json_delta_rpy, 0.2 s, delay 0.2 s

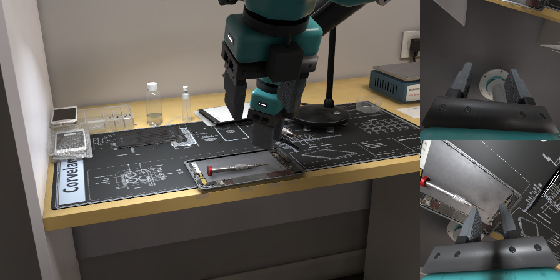R 808 -78 55, 19 2 -98, 46 -88 7, 34. L 572 117 221, 34 -9 -94, -25 -97 0, 58. Camera 123 465 393, 80 -48 -37, -53 -85 -4

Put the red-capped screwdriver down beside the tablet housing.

{"right": {"position": {"x": 0.8, "y": -12.8, "z": 0.6}, "rotation": {"roll": 2.0, "pitch": -2.7, "yaw": -14.1}, "grip": 0.44}}
